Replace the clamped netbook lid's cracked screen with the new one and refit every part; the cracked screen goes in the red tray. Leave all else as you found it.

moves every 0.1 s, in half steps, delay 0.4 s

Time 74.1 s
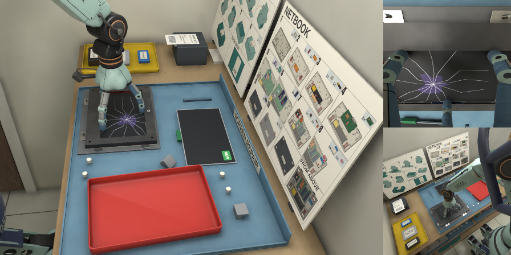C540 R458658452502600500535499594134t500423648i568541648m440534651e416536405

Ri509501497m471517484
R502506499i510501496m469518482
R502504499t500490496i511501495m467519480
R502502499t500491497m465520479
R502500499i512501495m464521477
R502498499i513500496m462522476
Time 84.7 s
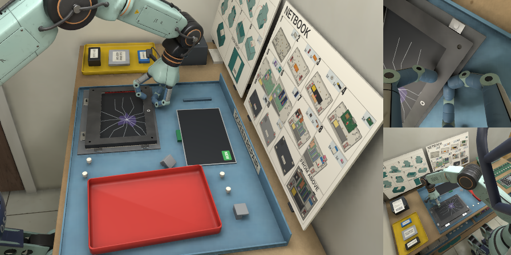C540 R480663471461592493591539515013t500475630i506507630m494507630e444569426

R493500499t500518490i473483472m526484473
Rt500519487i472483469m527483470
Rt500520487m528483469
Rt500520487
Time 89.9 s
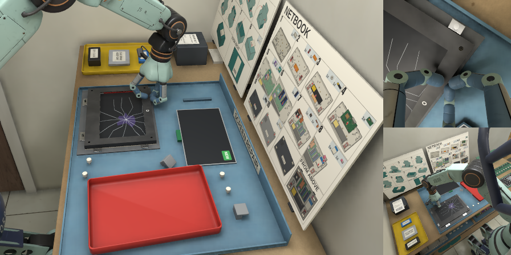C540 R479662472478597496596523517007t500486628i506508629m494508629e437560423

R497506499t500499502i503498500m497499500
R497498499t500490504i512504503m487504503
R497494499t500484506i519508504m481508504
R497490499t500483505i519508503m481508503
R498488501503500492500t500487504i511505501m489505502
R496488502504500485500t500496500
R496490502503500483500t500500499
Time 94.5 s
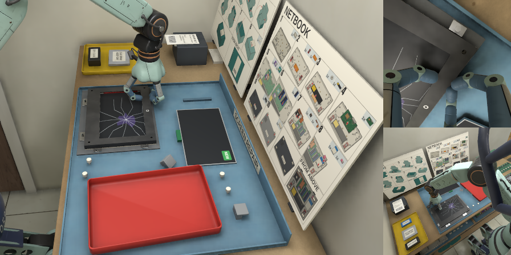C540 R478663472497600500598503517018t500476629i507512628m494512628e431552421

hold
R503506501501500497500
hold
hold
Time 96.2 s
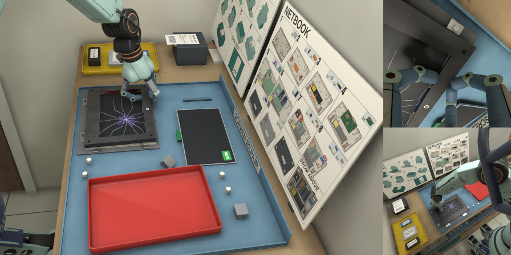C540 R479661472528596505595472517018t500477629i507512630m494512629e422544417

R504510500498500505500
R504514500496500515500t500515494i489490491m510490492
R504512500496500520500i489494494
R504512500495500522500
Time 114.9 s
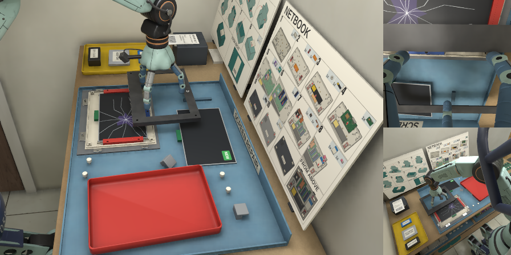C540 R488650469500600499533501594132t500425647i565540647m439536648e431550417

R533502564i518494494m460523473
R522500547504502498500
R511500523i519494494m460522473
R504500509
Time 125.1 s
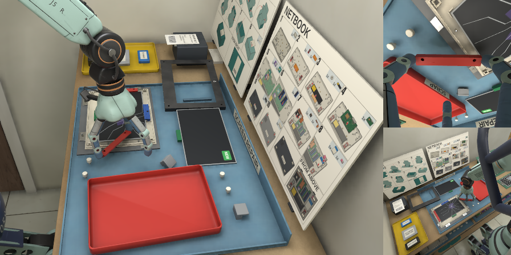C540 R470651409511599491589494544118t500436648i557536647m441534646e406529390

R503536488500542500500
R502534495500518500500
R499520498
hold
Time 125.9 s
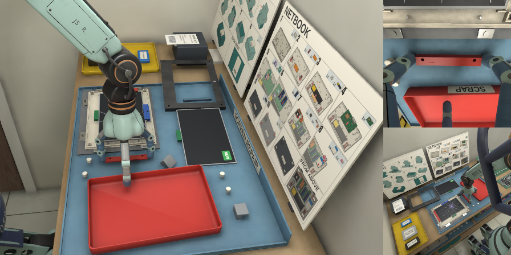C540 R471660402501599485594494466118t500436648i557536647m441534646e416533392

Rt500499500i501500500m499501500
Rt500497500i503501500m497502500
Rt500495500i505502500m495503500
Rt500491499i507502500m495503500
Rt500493499i504500500
Ri502499500m499500500
hold
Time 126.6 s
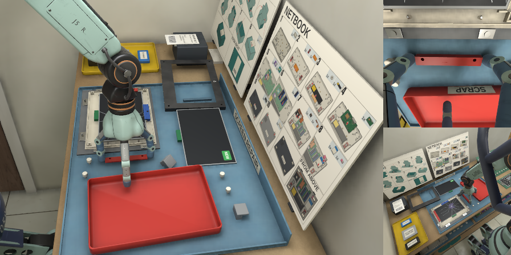C540 R471660402501599485594494467121t500434648i559537647m440535646e416533392

hold
hold
hold
R500498500
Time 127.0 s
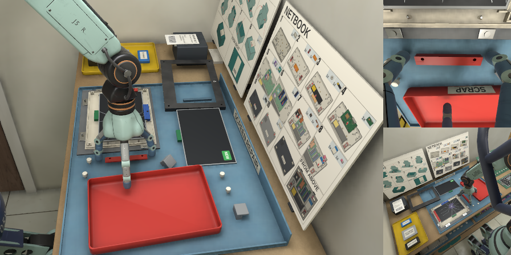C540 R471660402501599485594494467134t500426647i564538647m435538646e416533392

R500490500
R500480500
R500470500
R500464500
R500476500
R500492500500502500500
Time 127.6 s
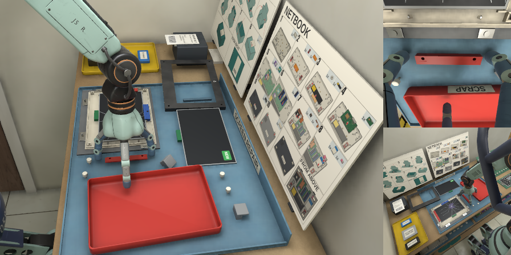C540 R471659402501599485594494467134t500425647i564538647m435537646e416533392

hold
hold
R496498520t500505500i496497500m505497500
R491494546
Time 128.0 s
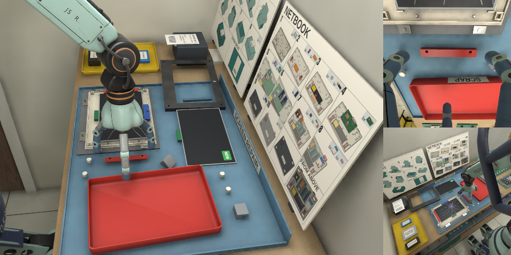C540 R471653402501599485594494467134t500425647i564538647m435537646e411531390

R486496578
R479498601i501500500m501500500
R477500615t500507501i488493502m513493502
R475502620t500501500i499499500m501500500
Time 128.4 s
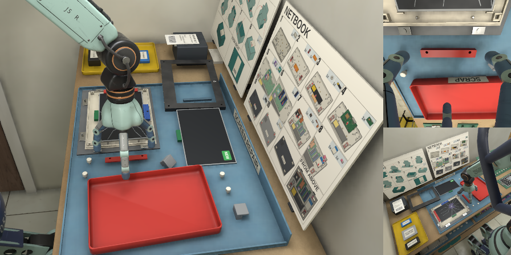C540 R471652404501599485594494466132t500426647i564537647m436537646e411531391

R477502619t500508501i487493501m512493501
R475502620t500497499i505503499m494503499
R475502620
R477500619503498501500
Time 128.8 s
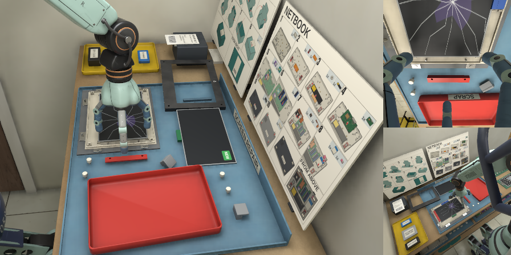C540 R467652424502599485594493466121t500432647i559534647m442534647e413532396

R477500615
R478504608
R483514577
R492522539
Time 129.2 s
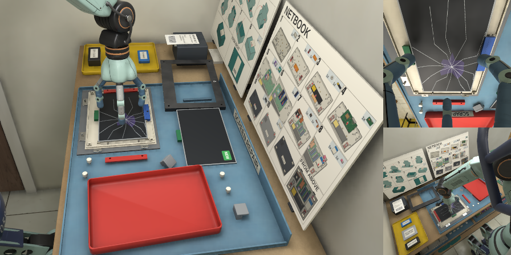C540 R463652447502599484594493466112t500434648i554532648m446531648e417537408

R498516514
R500506504502500499500
hold
hold
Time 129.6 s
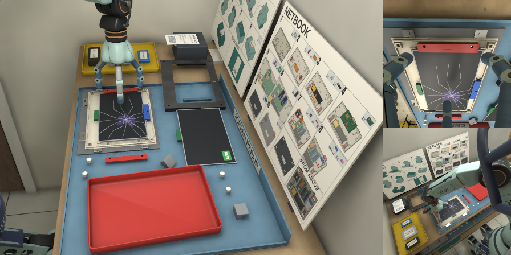C540 R458653472502599485594493467122t500431647i560535647m441534647e419543420

R503512496
R502522495503502501500
R500516496
hold
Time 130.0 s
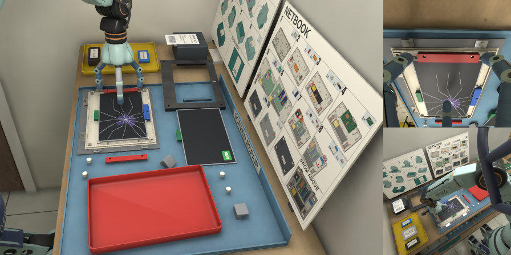C540 R457655474502599485594493467122t500431647i560535647m440534647e419545422

hold
R500502500
R500500500
hold
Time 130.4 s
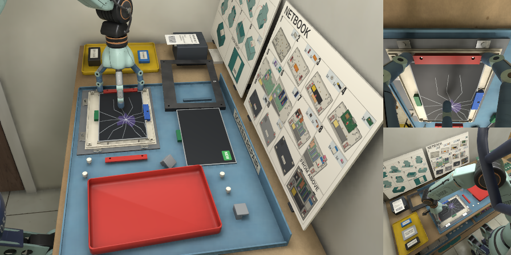C540 R458658473501599487594494466122t500431647i560535647m440534647e420545422

Rt500501500
hold
R500500500
Ri496498500
Rt500506501i492495502
Rt500512502i492495501
Ri492495501
Rt500512502i492494501
Rt500512502
hold
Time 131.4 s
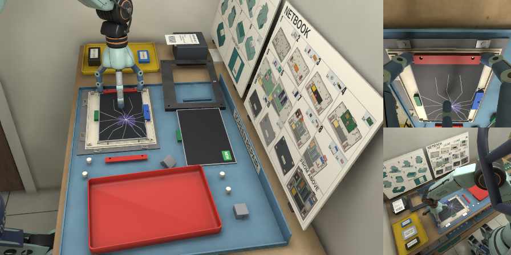C540 R458658473501599487594494466120t500432647i558534647m440534647e420545422

Rt500512501
R502502499499500498500t500512501
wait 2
R500500500
hold
R502496499
R502494499
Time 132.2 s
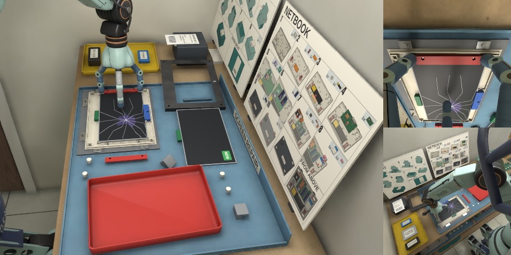C540 R458657473501599487594494466117t500436648i557536647m440534647e420545422

R502492499
R500490500
R500490500t500506501i495495501
Rt500507501i494495501
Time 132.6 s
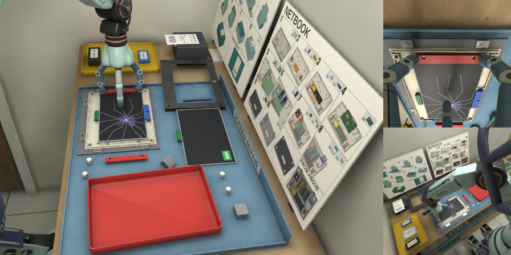C540 R458657473501599487594494466113t500439649i555534647m440534647e420545421

Rt500507500i493495501
Rt500508500
Rt500506500i495496500
Rt500502500i499498500
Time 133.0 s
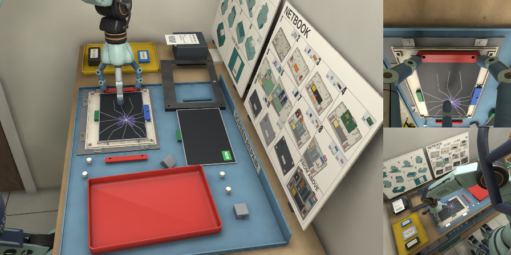C540 R458655473502599487594494466108t500444649i553532648m440534647e419544421

Rt500499500i502500500m499501500
Rt500496500i504501500m497502500
Rm499500500
Rt500492499m501499500
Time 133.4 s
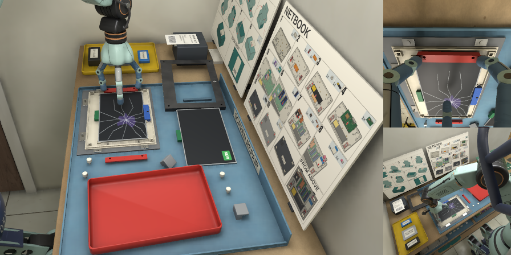C540 R458655473502599487594494466108t500445650i552532648m440534647e419544421

Rt500492498i503501499
R502500499t500492498i504501499
R503502496t500495498
hold
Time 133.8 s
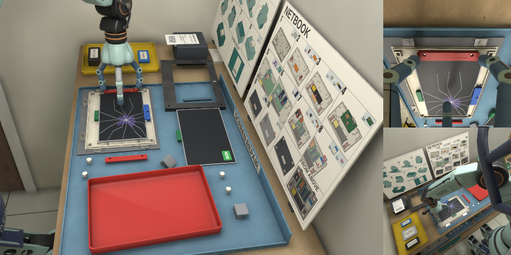C540 R458655473502599487594494466113t500441650i555533648m439535647e419544421

Rt500498499i501500499
hold
hold
R500506500
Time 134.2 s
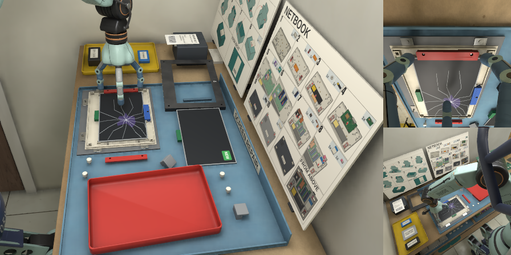C540 R458655473502599487594494466120t500433648i558534648m440534647e419544421

R500514500499500498500i501501500
R500516500
R498514501
R500508500
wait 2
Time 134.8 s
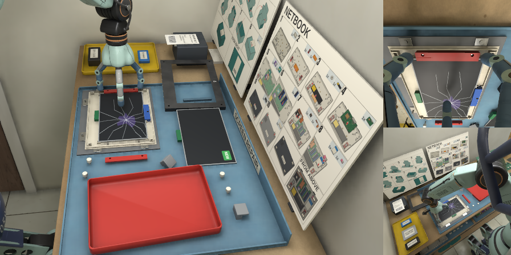C540 R458656473502599486594493466121t500431647i559534647m440534647e419545421

hold
Ri492495502
Rt500510502
Rt500512502i492495501
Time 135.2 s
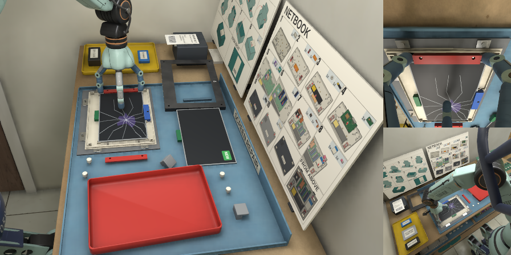C540 R458658473502599486594493466122t500431647i559534647m440534647e420545422

Ri492495501
Rt500509501i492494501
Rt500507501i492493502
R500502500
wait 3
R500500500
R500496500
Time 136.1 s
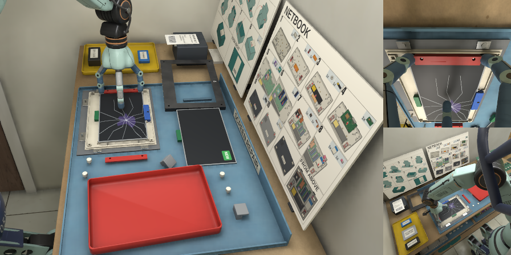C540 R458658473502599486594493466118t500434648i557535648m440534647e420545422

R500492500
R500488500
R500486500
R500490500
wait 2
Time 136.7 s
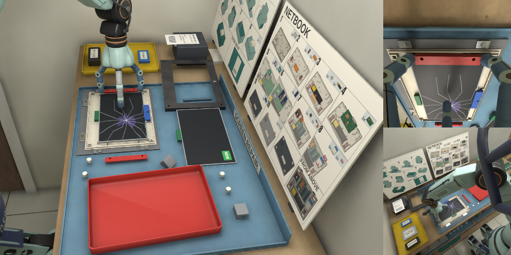C540 R458657473502599486594493466118t500435648i557535648m440534647e420545422

hold
R503484492
R505472478
R510478442
R516490413
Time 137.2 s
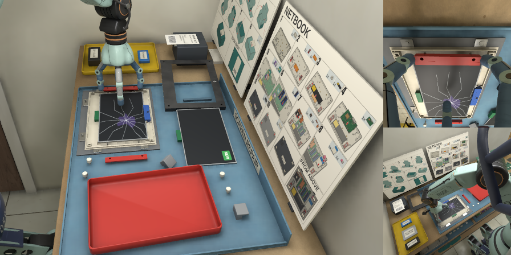C540 R458655473503599486594493466118t500435648i556536648m440534647e419544421

R519498396
R519500391
R519500391
R519500391
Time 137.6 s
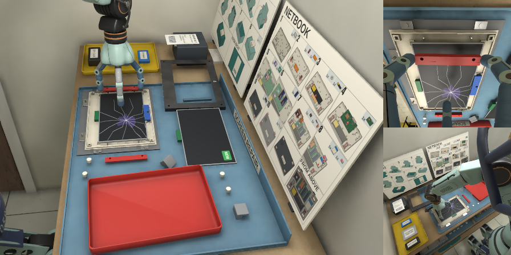C540 R459651467503599486594493466118t500435648i556536648m440534647e418541416

R519498391
R519498391
R520500393
R520500393497498499500
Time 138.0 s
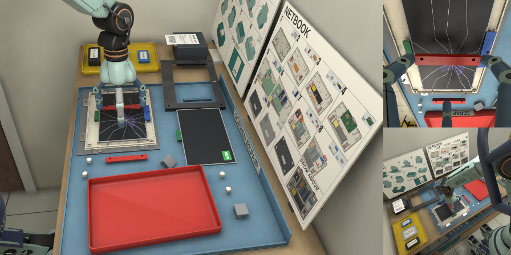C540 R463651441502599487594493466118t500435648i556536648m440534647e415535404

R519500391
R520502393
R518518407
R515534429
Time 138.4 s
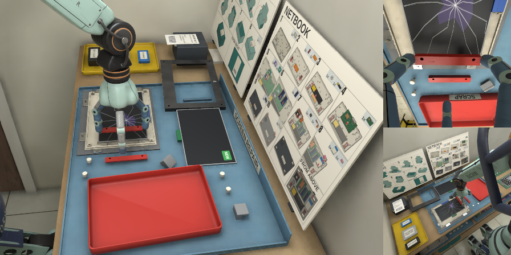C540 R467651420502599487594493466118t500435648i556536648m440534647e411531394

R509538458
R502534486
R500520500
hold
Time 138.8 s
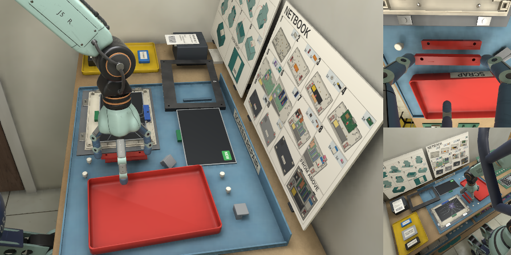C540 R470653398502599487594493467118t500435648i556536648m440534647e410530389

R500500500
hold
Rt500505501i495494501
Rt500502500i498498500
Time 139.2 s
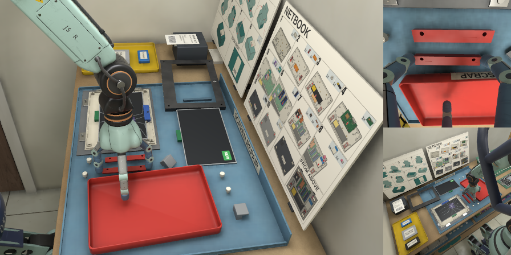C540 R471660393502599486594493467118t500435648i556536648m440534647e415532389

Rt500499500i501501500m499501500
Rt500497500i503502500m497502500
Rt500495500i505502500m495503500
Rt500492499i507502500
Rt500494499i504500499
Ri503499499
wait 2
